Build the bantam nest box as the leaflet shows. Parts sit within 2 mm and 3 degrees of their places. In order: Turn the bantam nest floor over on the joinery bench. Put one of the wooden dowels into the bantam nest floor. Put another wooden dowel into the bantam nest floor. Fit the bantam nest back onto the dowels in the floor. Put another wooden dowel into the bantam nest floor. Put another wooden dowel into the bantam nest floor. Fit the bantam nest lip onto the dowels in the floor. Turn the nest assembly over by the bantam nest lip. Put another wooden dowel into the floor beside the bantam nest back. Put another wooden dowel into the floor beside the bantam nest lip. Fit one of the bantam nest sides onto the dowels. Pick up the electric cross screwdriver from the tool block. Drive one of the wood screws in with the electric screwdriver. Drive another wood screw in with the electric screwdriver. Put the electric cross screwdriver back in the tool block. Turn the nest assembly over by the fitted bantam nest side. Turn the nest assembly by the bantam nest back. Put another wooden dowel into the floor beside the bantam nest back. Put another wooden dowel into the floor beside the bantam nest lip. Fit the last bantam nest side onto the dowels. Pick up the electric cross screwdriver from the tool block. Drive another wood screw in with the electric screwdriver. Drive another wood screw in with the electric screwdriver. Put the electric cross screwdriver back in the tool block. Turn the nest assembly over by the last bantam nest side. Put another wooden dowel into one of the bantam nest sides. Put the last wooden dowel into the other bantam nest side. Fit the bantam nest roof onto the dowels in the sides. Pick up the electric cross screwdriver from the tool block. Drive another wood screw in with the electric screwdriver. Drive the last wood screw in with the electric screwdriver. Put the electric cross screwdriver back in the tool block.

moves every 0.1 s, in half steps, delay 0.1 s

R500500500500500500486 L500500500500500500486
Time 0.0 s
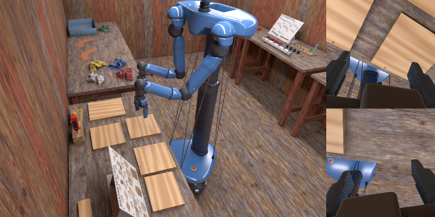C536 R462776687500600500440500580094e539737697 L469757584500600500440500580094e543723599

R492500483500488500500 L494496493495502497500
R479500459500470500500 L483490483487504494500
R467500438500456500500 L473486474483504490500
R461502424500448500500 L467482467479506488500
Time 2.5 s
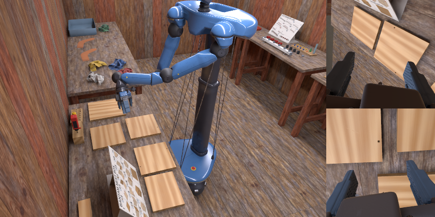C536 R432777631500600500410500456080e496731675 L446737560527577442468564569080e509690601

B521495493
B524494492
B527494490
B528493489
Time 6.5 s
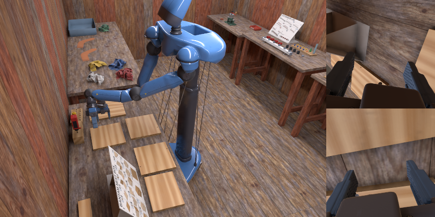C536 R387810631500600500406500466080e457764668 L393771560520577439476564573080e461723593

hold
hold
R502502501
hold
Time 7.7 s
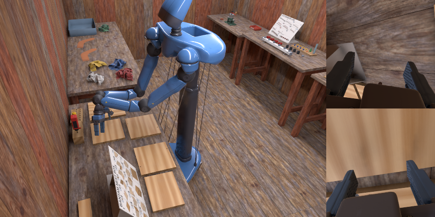C536 R387811631500600500406500466080e457765668 L399786559501589455526544586080e478746588

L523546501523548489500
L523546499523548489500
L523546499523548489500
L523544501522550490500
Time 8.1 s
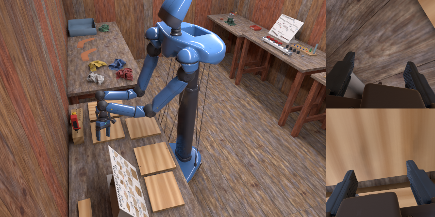C536 R387811631500600500406500466080e457765668 L404796559496596472560525576080e486752584

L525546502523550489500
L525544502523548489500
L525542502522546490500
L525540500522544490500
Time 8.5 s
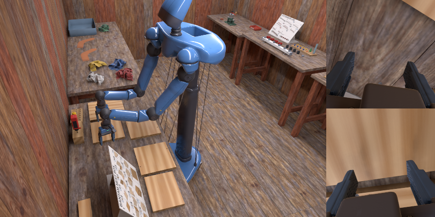C536 R387811631500600500406500466080e457765669 L409806560497600491586508550080e490755580

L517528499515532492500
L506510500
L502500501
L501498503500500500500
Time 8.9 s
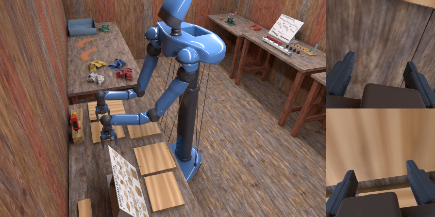C536 R387811631500600500406500466080e457765668 L412811560500600500594500534080e490755579

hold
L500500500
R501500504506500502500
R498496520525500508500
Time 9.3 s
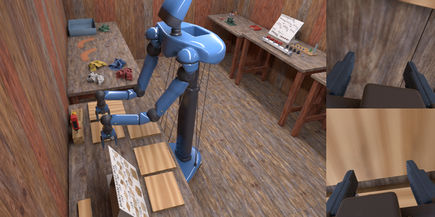C536 R387811632500600500406500467080e457765668 L412811560500600500594500534080e490755579

R494492536544502514500
R492490544551502519500
R492488544553502520500
R492486542549502516500
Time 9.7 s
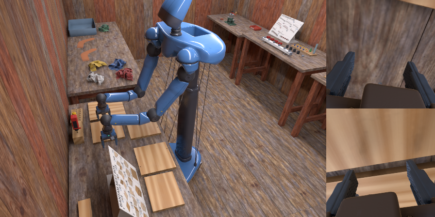C536 R386810640489594532405500468080e458764664 L412811560500600500594500534080e490755579

R495486534544500514500
R498492520525500508500
R500498506508500503500
hold
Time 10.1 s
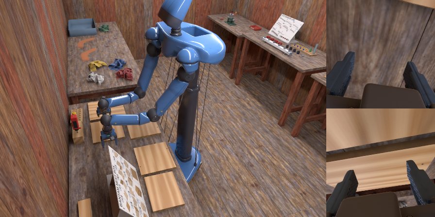C536 R385808645482582554405500468080e458764662 L412811560500600500594500534080e490755579

hold
hold
R500504500
R500524500
R500542500
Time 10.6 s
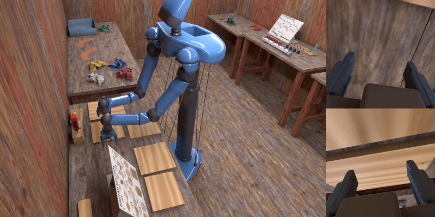C536 R385809645482582554405500468080e459764662 L412811560500600500594500534080e490755579

R500542500
R501532498
R503524497
R504518493
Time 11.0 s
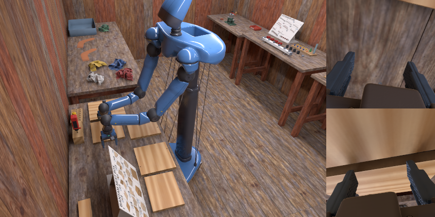C536 R385817645482582555405500468080e458764662 L412811560500600500594500534080e490755579

R504512487
R507506479
R511504468
R514504456
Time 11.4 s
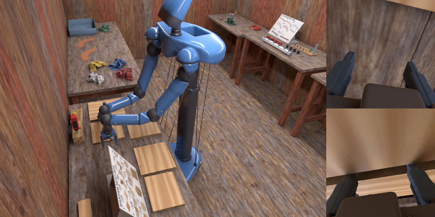C536 R386819643482582555405500468080e458763661 L412811560500600500594500534080e490755579

R516504451
R516502453
R511492472498500499500
R506482489492500497500
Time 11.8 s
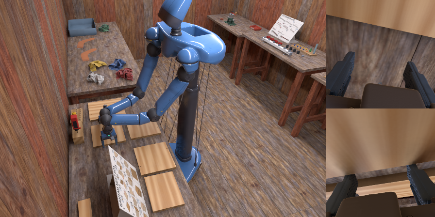C536 R388819634482581555405500468080e457761656 L412811560500600500594500534080e490755579

R500478500475500492500
R499480504456500486500
R500482506447500482500
R501482504447500482500
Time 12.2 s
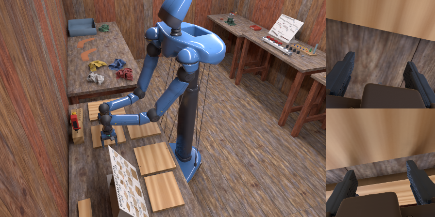C536 R389815632488593534405500468080e459764663 L412811560500600500594500534080e490755579

R500482500453500484500
R500484500460500487500
R500490500475500492500
hold
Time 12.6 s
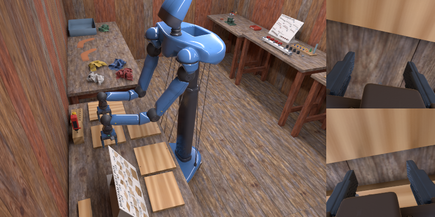C536 R389811633499600501405499468080e459766670 L412811560500600500594500534080e490755579

hold
hold
hold
R495500509 L497500514500502500500
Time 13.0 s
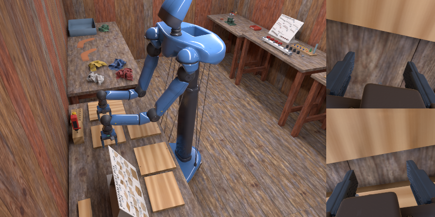C536 R389811633500600500405500468080e459766670 L412811560500600500594500534080e490755579

R492500518 L496500526500504500500
R495500515 L498500520
L500498506500502500500
hold
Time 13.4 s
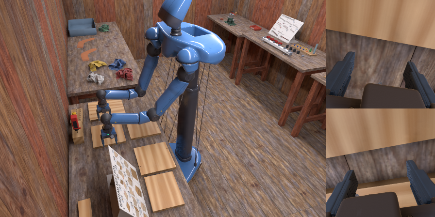C536 R388811636500600500405500468080e459766671 L412811564500600500595500532080e490755580

L501500498
hold
hold
R502522494 L497522508
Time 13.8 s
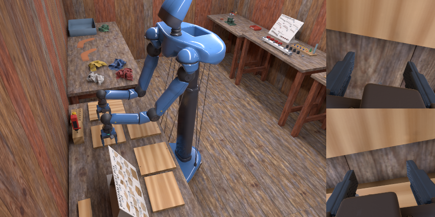C536 R388811635500600500405500468080e459766671 L412811563500600500595500532080e490755580

R504544489 L496544511
R503548491 L497548509
R503540492 L498538506
R503524491 L497524509
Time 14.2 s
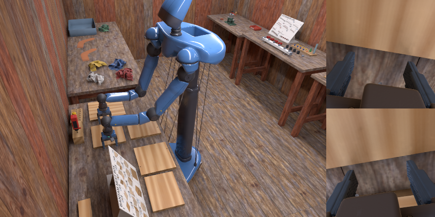C536 R388821633500600500405500468080e460766670 L411821565500600500595500532080e489754581

R504510487500500500500 L496510513
R506500483 L494500517
R507498485 L494498517
R507498485
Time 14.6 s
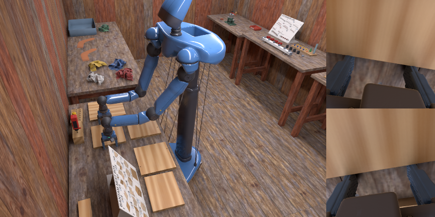C536 R389822632499600501405500468080e460766669 L411822567501600499595500532080e488754582

L495498515
hold
hold
R505470485 L495470515
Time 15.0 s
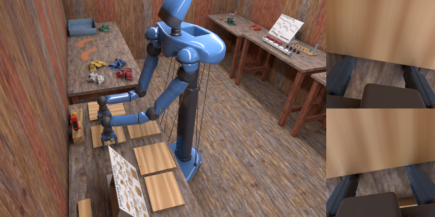C536 R389822632499600502405500468080e460766669 L411822567501600498595500531080e488754582

R505442485 L496442513503500503500
R504426487494500506500 L494424513501500511500
R506420487491500514500 L495420515499500516500
R506414487489498522500 L495416515496500524500
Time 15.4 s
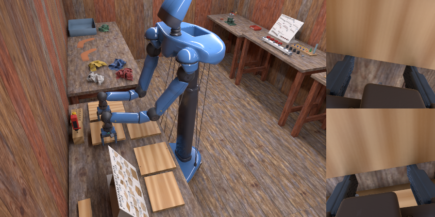C536 R389808631494600500405494469080e461766670 L410808567495600496595506531080e492757583

R504412487484498528500 L495412515496500532500
R504412487483498532500 L495410515494500536500
R503410486485498531500 L495410515492500535500
R503410486486498531500 L495412515493500534500
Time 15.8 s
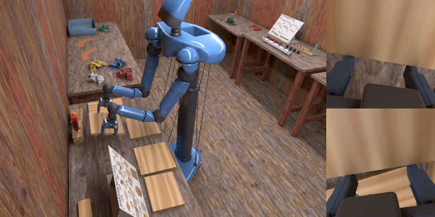C536 R389790631470595492410469470080e468769673 L410790567472595488590531530080e501762585

R504412487486498531500 L493412515493502534500
R504412487485498533500 L493412515495502534500
R504412487485498533500 L495410515494502536500
R504414487486496531500 L497412514493502534500
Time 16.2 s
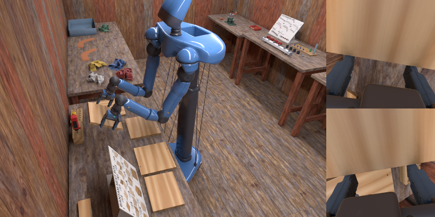C536 R388771631448584485420446474080e473770675 L410771567449584481580554526080e507765587

R504418487486496529500 L495418515494502532500
R504432487490496524500 L495434515496502526500
R504448487492496518500 L495448515498502520500
R504470487492496510500 L495468515500504513500
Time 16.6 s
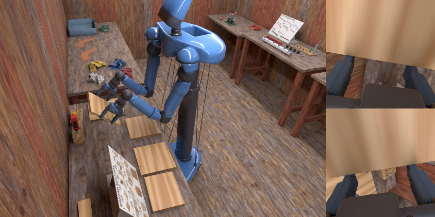C536 R388757631434572480431431477080e474770676 L410757567435572476569569523080e509766588

hold
R506494487
hold
R506496487
R506504487e501508498 L497504514e499508502
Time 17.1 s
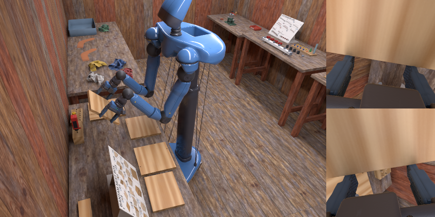C536 R388756631433571480432430478080e475770676 L409756567434571476568570522080e509766588

R506518487e499522497 L497518514e499522502
R506532487e499536497 L497532514e499536502
R504544487e504542501 L497542514e503542503
R504548487e507542504 L497548514e508544503
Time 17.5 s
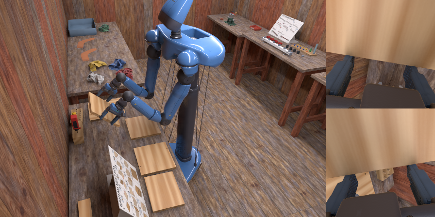C536 R388764631433571480432430478080e475777676 L409764566434571476568570522080e510773588

R506542487e504540501 L497544516e504542501
R508534488e499540497 L497536516e499540502
R506534487e499540497 L497534516e499540502
R504536487e501540498 L497536514e499540502
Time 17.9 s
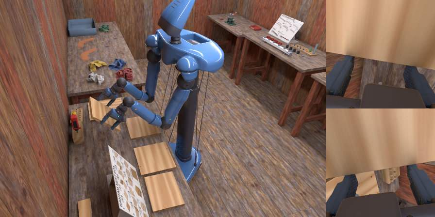C536 R388774631433571480432430478080e476786677 L409774567434571476568570522080e510782588

R506536487e499540497 L497534514e499540502
R506534487e499540497 L497534514e497540501
R506532487e497540497 L497532516e497540501
R506522487e490538492 L497522516e491538501
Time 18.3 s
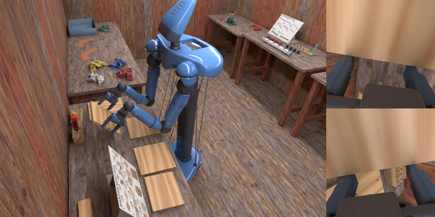C536 R388782631433571480432430478080e476793677 L410781567434571476568570522080e510789588

R506508487e492522493 L497508516e491522501
hold
hold
hold
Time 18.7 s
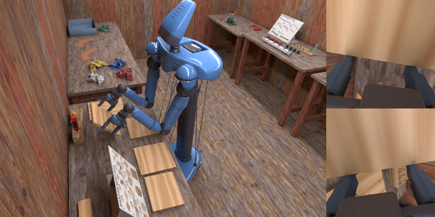C536 R388784631433571480432430478080e475798676 L409784567434571476568570522080e509794588

hold
hold
R492498461492496510500 L482498490500502513500
R477500437489496522500 L468498464496502524500
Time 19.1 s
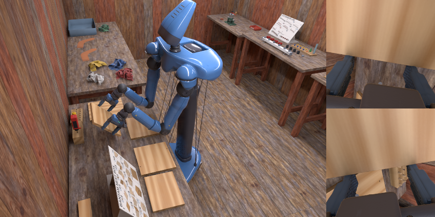C536 R388784631432570480433429478080e475798676 L409784566433570475567571522080e509794588

R472500425489496528500 L463500452494504530500
R470498420487496532500 L463498448493504534500
R470500418487496534500 L461500445492504535500
R470500418487496534500 L459500446492504535500
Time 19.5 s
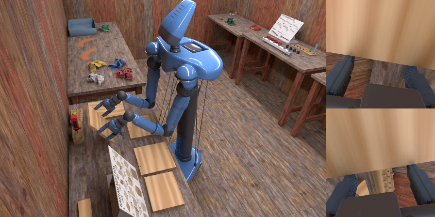C536 R379785615417550475453413485080e477798676 L400785550418549471547587515080e516795585

R470498418487494534500 L459500446491504535500
R470498418487494534500 L461498445491504535500
R470498418489494534500 L461498445491504533500
R472498419489494534500 L461498447491502533500
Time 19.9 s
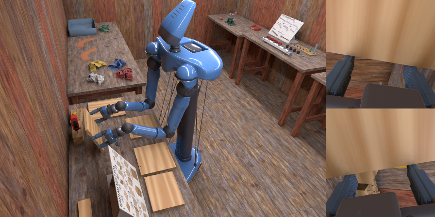C536 R372786602408529472473404492080e477798673 L393786537409528469527596508080e517796583

R473498422489494532500 L464498450491502533500
R478500427490494530500 L466500455492504531500
R486508441492494523500 L473508468494504523500
R494516454495494515500 L483518482497502516500
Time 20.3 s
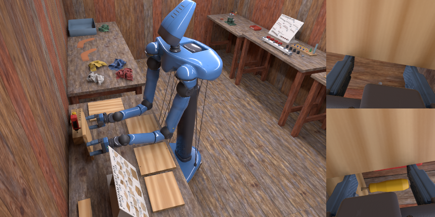C536 R364788587404504471496400499080e471796666 L385787523405504468503600501080e512794577

R501524471 L492524497
R506526483 L495526509
R506516487 L496516513
hold
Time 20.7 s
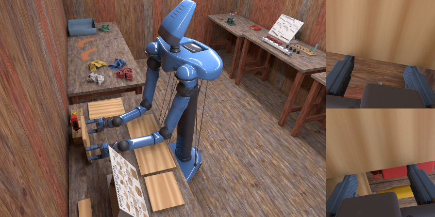C536 R363793585405501470499400500080e470796664 L385793521406500467500600500080e511793576

hold
hold
R504496495 L497496508
R501498503 L499496502
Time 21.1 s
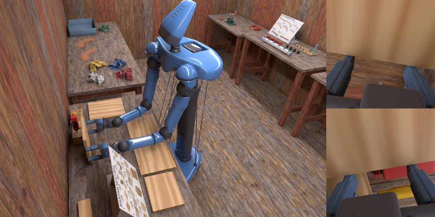C536 R363793585405501470499400500080e470796665 L385793521406500467500600500080e511793576

R498500512 L504498493
R495504522 L508500484
L504502487
R498500506
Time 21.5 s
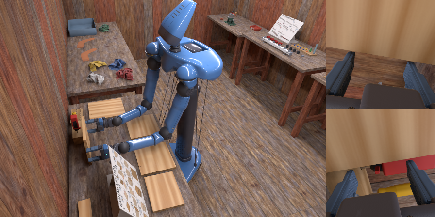C536 R363794588405500468499400500080e471796667 L385793518405500468500600500080e511793575

hold
hold
hold
hold
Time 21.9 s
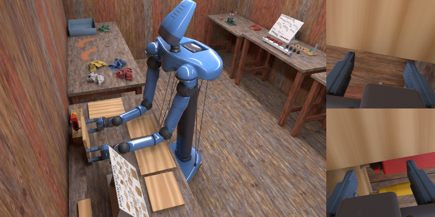C536 R363794588405500468499400500080e471796667 L385793518405500468500600500080e511793575

L502500501
hold
L502498501
hold
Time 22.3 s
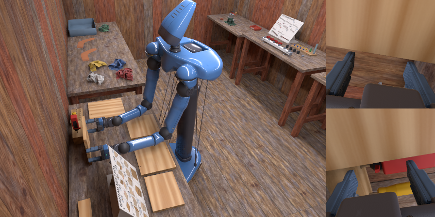C536 R363794588405500468499400500080e471796667 L386793518405500468500600500080e512793575

hold
hold
hold
hold
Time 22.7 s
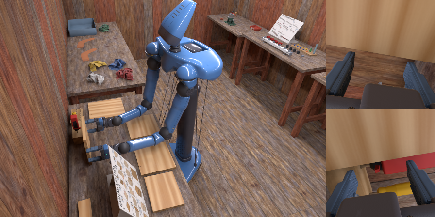C536 R363794588405500468499400500080e471796667 L386793518405500468500600500080e512793575

R525500508 L523500508
R547498518 L541500516500500500466
R542494526503500492500 L534496530506504502500
R522490530505500485500 L517492544512508502500
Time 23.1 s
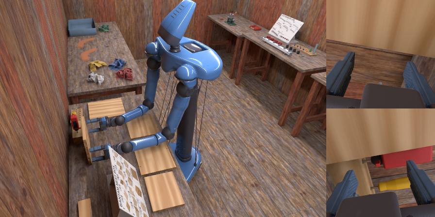C536 R370793592405503468497400499080e476798671 L392793522405500470500600502072e518795578

R499490535508500477500 L500486557513516498500
R482488536509502472500 L491478566513520492500
R470484539511500466500 L492458563509522486500
R465482541513500460500 L498442552503522478500
